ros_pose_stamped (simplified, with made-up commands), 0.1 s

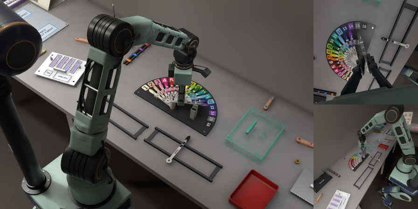R 503 51 119, 0 0 -100, -78 -63 0, 9. Base. Camera -277 -563 1238, 47 45 -76, 69 -72 0
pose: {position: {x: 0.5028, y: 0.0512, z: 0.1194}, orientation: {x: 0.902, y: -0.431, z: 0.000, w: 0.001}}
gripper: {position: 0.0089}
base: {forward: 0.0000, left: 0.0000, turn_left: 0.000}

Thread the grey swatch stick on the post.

pose: {position: {x: 0.5234, y: 0.0557, z: 0.1154}, orientation: {x: 0.868, y: -0.497, z: 0.002, w: -0.003}}
gripper: {position: 0.0001}
base: {forward: 0.0000, left: 0.0001, turn_left: 0.000}
